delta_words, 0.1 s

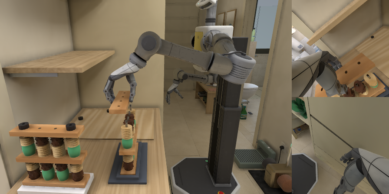R 249 558 1602, 38 93 0, -93 38 0, 104, tips 9 -10 133, 25 112 135, 7 113 135, -11 113 131. L -94 240 715, 0 100 0, 100 0 -3, 50, tips 13 -17 134, 25 -83 135, 6 -84 135, -12 -84 131. Base. Camera 1400, 0 31 95, 100 1 0

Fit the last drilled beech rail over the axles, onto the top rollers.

R right 0i500500500m500500500r500500500 L right 14 down 14 near 1 tipaway 0 close 15t501467492i499518497m500510498r500505499 B500500500
